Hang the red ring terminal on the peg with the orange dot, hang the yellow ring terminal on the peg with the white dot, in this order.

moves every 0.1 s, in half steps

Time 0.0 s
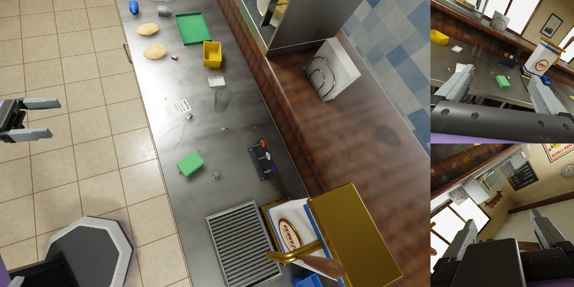C568 R457590229529507595415456529094e451628105 L411631313598507517518472406094e281662306

hold
B504500499
B514500497
B528500494
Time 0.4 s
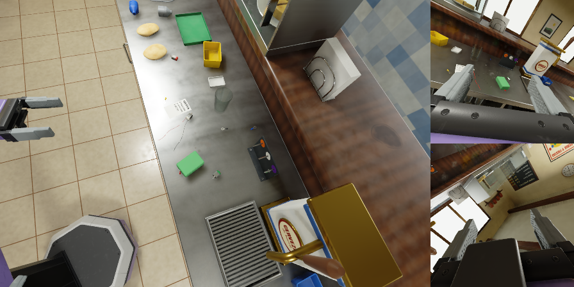C568 R459589230530506595415456530094e452628106 L414630314598506516518472406094e283662308

B542500490
B552499488
B558499486
B561499487
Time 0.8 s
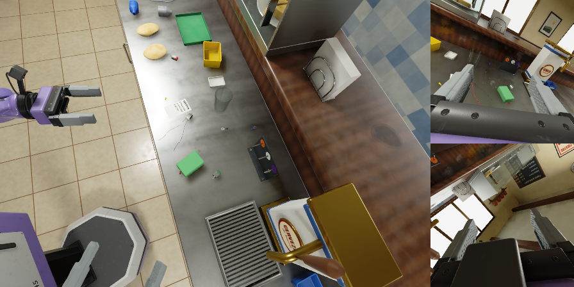C568 R481590240533507594416456533094e466628115 L438631325599507513514472405094e305662322

B560499487
B555499488
B547500490
B536500493
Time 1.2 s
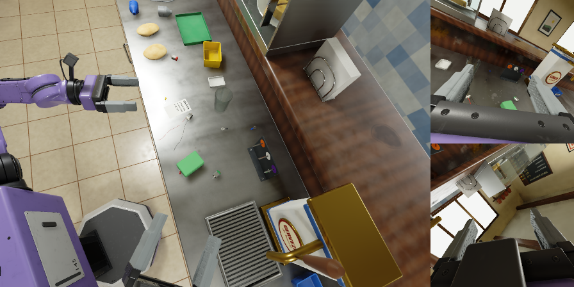C568 R502590249536507593418456536094e483628124 L462631336599507509511472405094e329662337

B523500494
hold
hold
hold
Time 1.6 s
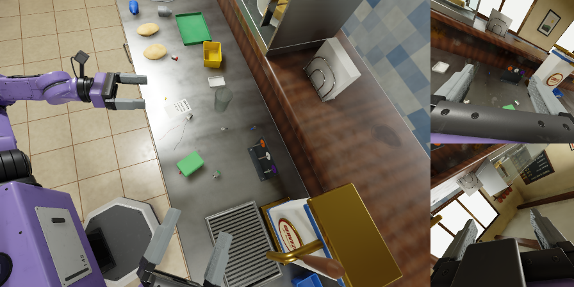C568 R504590249537507593418456536094e487628126 L465630336599507509510472404094e335662341

hold
hold
hold
hold
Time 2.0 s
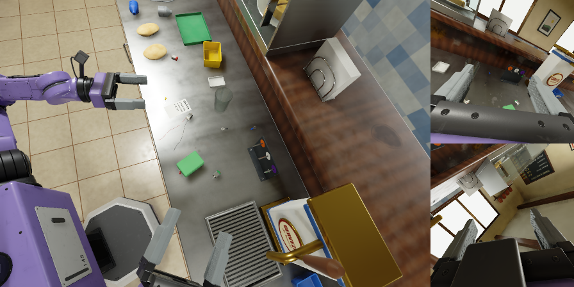C568 R505590250537507593418456536094e487628126 L465631337599507509510472404094e335662341

hold
hold
hold
R501502502
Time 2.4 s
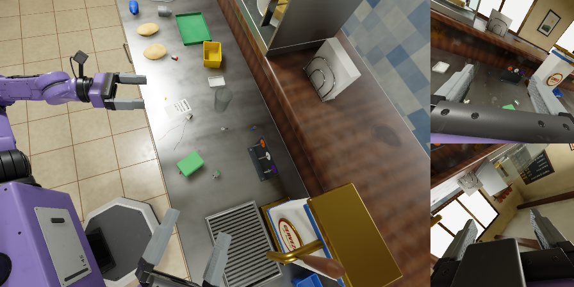C568 R504590249537507593418456536094e487628126 L465631337599507509510472404094e335662341

R498514508496502499500
R496530517490504498500
R492556531482510498500
R491580545476512498500
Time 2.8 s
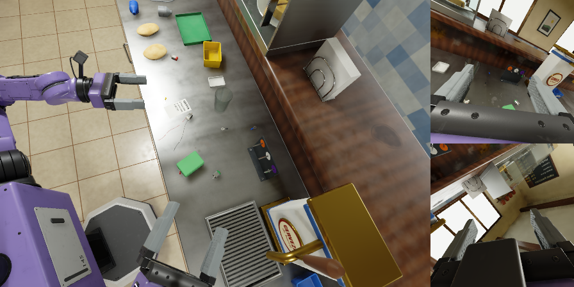C568 R504596253540513591419459542094e488627127 L465631337599507509510472404094e335662341

R488600557470516497500
R487612563467516498497
R486618565465516500500
R486622565463516501500
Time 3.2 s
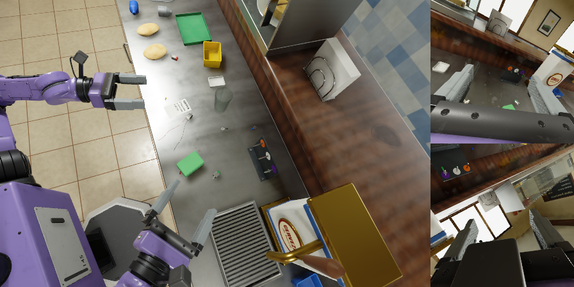C568 R502615264548529583423469556091e490618136 L465631337599507509510472404094e335662341

R486622565463516501500
R486620565465514502500
R484620564464514504500
R484620564464512506497
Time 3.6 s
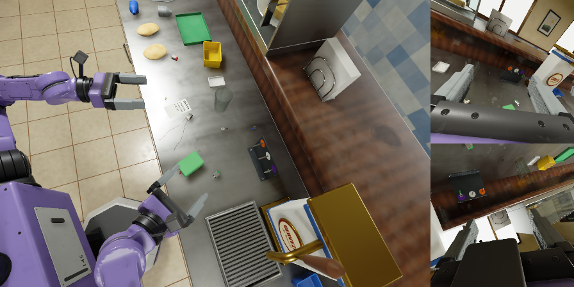C568 R500635275554546570429481568091e492606153 L465631337599507509510472404094e335662341

R482620564465512508500
R482620564465510508500
R481620563467510510500
R481618563469510511500
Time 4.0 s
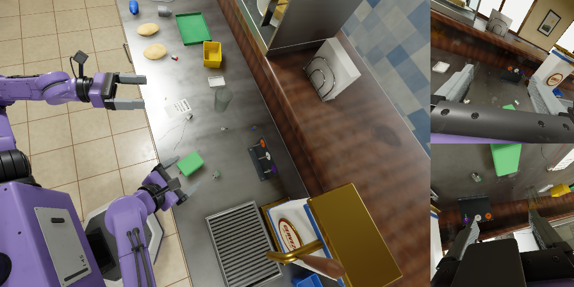C568 R497656286555562555434492575088e493601176 L465631337599507509510472404094e335662341

R481610559470508511500
R483598553474506512500
R486576542481504512500
R491554529486504509500
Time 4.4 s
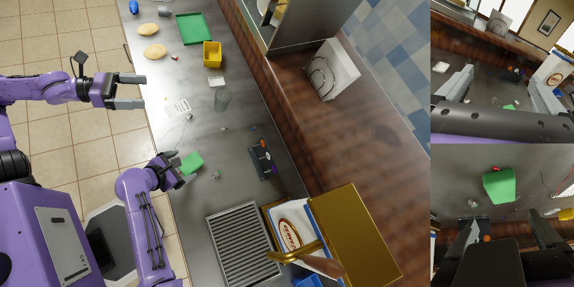C568 R494672295553573543438499578088e492604195 L465631337599507509510472405094e335662341

R494530515493502504500
hold
hold
hold
R505512503500498500497
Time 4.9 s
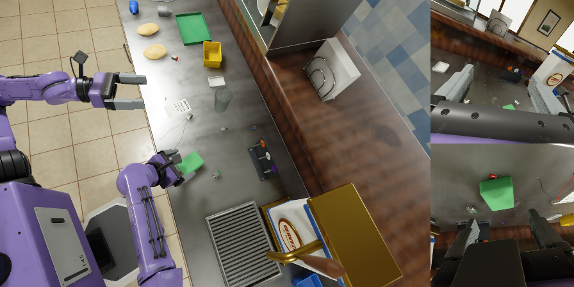C568 R494674296552575541438500579088e492605199 L465631337599507509510472404094e335662341

R513526507500498500494
R519544513
R525556514500498500500
R523556516
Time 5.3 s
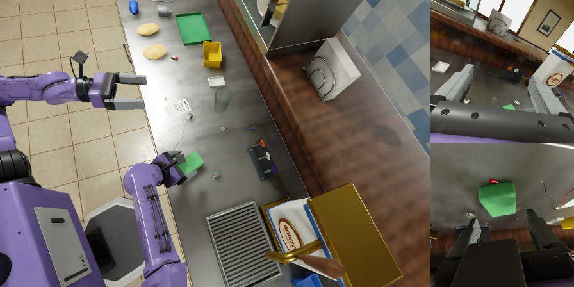C568 R497680298552575541437500578082e494608201 L465631337599507509510472404094e335662341

R519550513
R516540512
R512532509
R509520506
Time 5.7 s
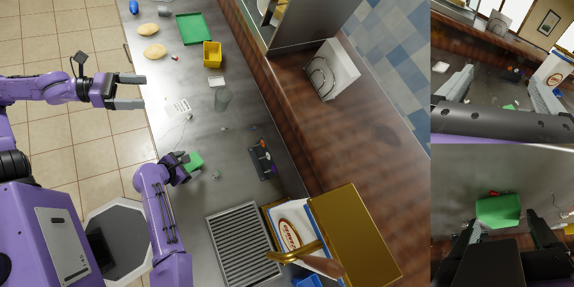C568 R500688300552575542437500578082e495613204 L465631337599507509510472404094e335662341

hold
hold
R498500500500500500467
hold
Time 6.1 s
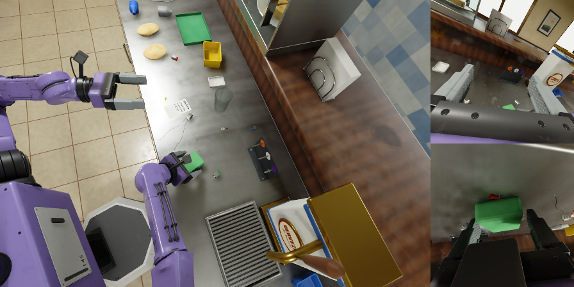C568 R500689300552575542437500578075e496613205 L465631337599507509510472404094e335662341

hold
hold
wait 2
R502486500
R505474503
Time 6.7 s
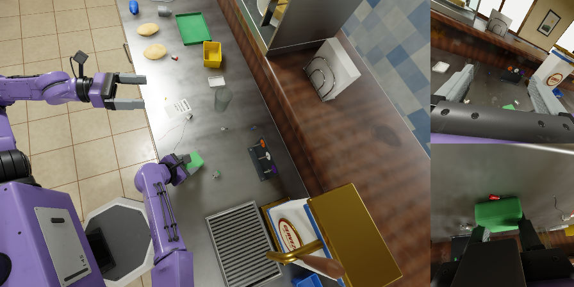C568 R500689300552575542437500578049e495613205 L465631337599507509510472404094e335662341

R519470515502500500500
R533478526
R540494530
R535506527
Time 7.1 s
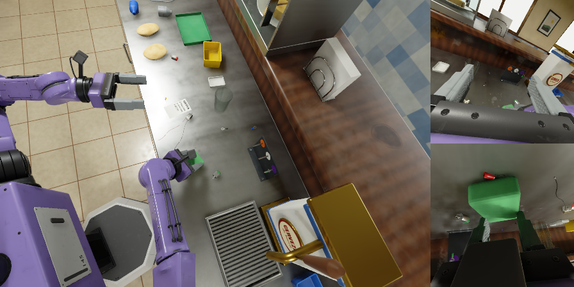C568 R504685304551575542437500578049e496614205 L465631337599507509510472404094e335662341

R524514518
R514518512
R505520505
R502520500500500500500
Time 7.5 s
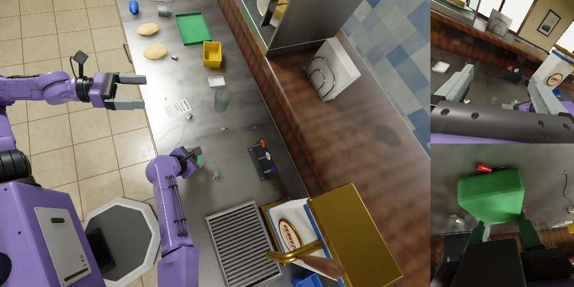C568 R508688306551575542437500578049e496616207 L465631337599507509510472404094e335662341

R500514500
hold
hold
hold
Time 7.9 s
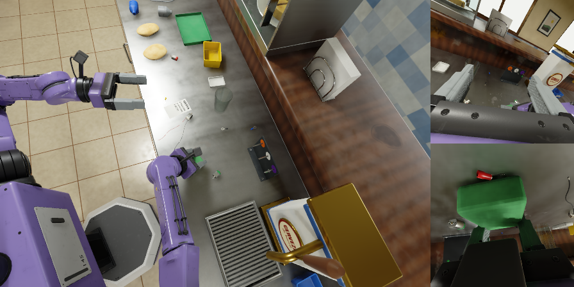C568 R508690306551575542437500578049e496617207 L465631337599507509510472404094e335662341

R500500500500500500519
R500500498
R494500492
R483500486
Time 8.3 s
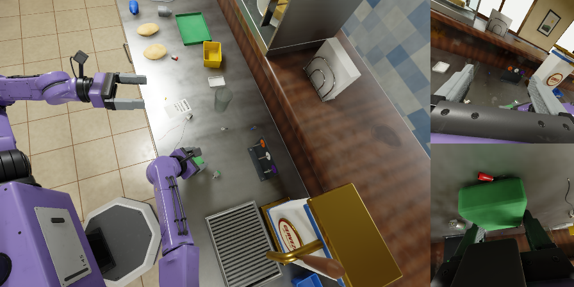C568 R507690306551575542437500578068e497617207 L465631337599507509510472404094e335662341

R473498477
R464500471
R466500471e492480490
R473500477
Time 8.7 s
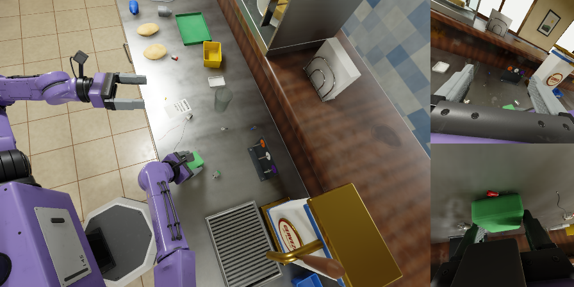C568 R502689301552575542437500578068e496614205 L465631337599507509510472404094e335662341

R485500486
hold
hold
R500500500500500500460
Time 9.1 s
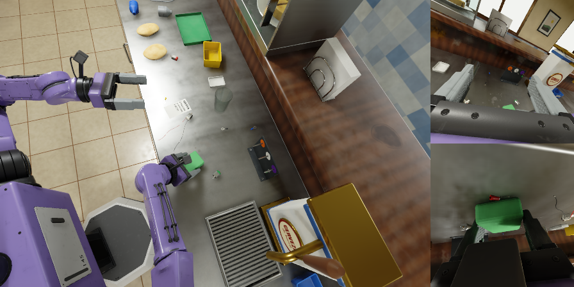C568 R500690300551575542437500578068e495613205 L465631337599507509510472404094e335662341

R500500500500500500460
R500500500500500500460
R500500500500500500472
hold
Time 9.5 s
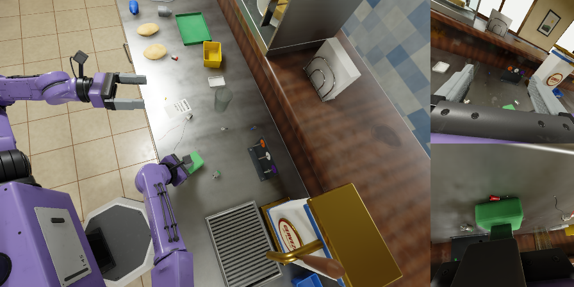C568 R500690300551575542437500578000e495613205 L465631337599507509510472404094e335662341

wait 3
R498500500500500500540
R498500500500500500540
R500500500500500500540
R500500500500500500540
R500500498500500500540
R500500498500500500540
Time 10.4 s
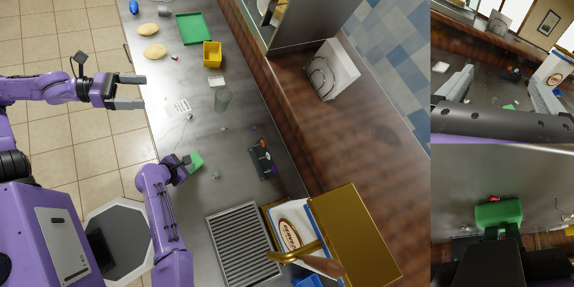C568 R500690300551575542437500578030e495613205 L465631337599507509510472404094e335662341

R500498500500500500540
R500498500
hold
hold
R497496497498500501500
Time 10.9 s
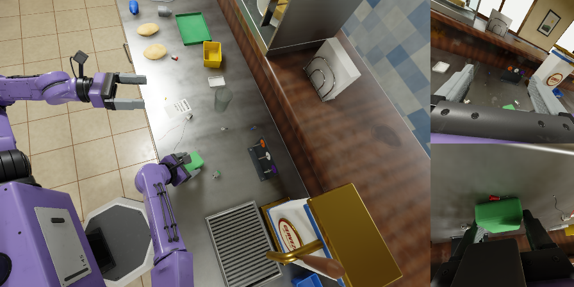C568 R500690300551575542437500578070e495613205 L465631337599507509510472404094e335662341

R492486492495500505500
R480474483489500512496
R464464471485500519500
R450464459480500522479
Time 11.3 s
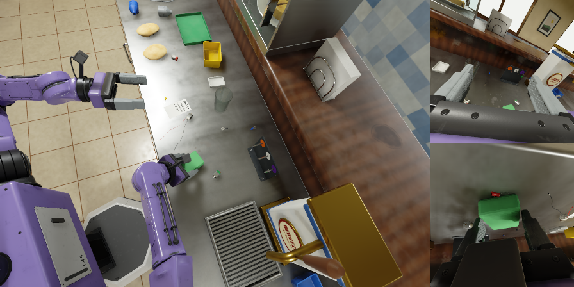C568 R497686298547580538437500578066e495611203 L465631337599507509510472404094e335662341

R442470451480500524500
R445480454480500522493
R456490462485500519500
R469496474489500512500
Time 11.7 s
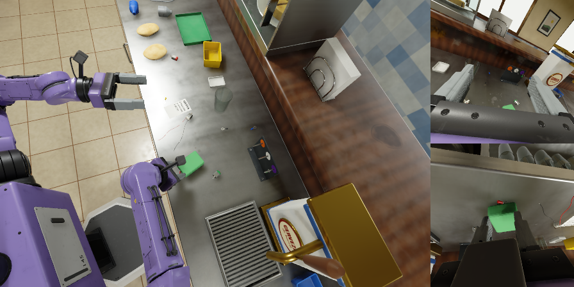C568 R488682290536588529437500578040e495609199 L465631337599507509510472404094e335662341

hold
hold
hold
hold
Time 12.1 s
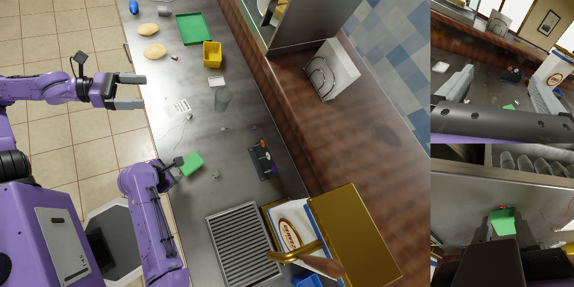C568 R486682289534590527437501578040e495609198 L465631337599507509510472404094e335662341

R502506500494502509497
R501514502485502519496
R503522503475502533496
R503528505467500541500
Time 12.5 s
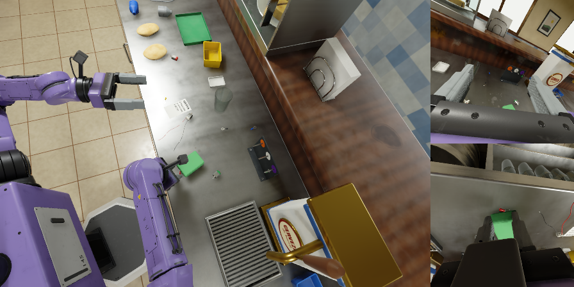C568 R486684289526594520438500578033e496611200 L465631337599507509510472404094e335662341

R503530505464500545496
R501530504467500543500
R503532505476500531500
R505534505
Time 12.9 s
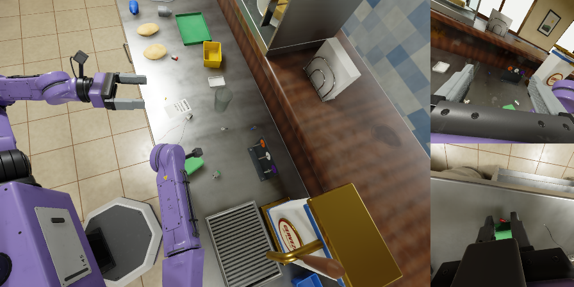C568 R487689290502600502438500578029e497618207 L465631337599507509510472405094e335662341

R505530503
R504524501
R502514500
R502508500500500498496
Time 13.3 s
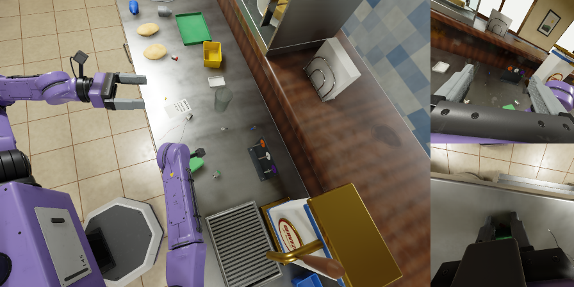C568 R487693290499600500438500578029e498621209 L465631337599507509510472404094e335662341

hold
R500500500500500500496
hold
R500498500502500500496
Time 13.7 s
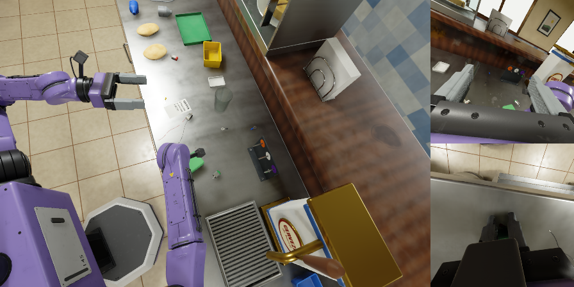C568 R488694290500600500438500578021e498621209 L465631337599507509510472404094e335662341

hold
R500500500500500500496
hold
R500500500500500500497
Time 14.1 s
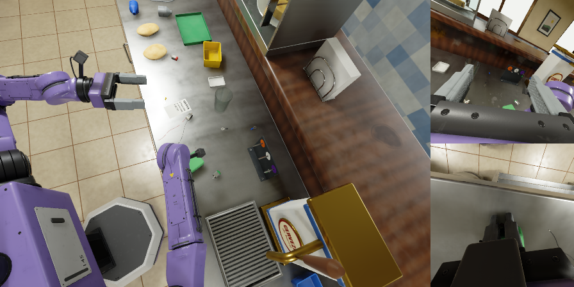C568 R488694290500600500438500578013e498621209 L465631337599507509510472404094e335662341

hold
R500500500500500500497
hold
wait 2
R493500488
